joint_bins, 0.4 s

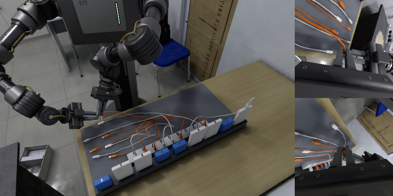R joints 73 32 -101 91 -42 31 62, 445 -72 849, -37 71 -60, -91 -16 37, 11. L joints 89 -8 -121 117 -66 -56 68, 442 -47 865, 58 -32 -75, 37 -72 59, 8. Torso joints 745. Base. Camera 975 181 1529, -68 0 -74, 5 100 -5

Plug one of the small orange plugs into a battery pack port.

128 128 128 129 128 127 128 60 128 128 128 128 128 128 128 0 128 128 128 128
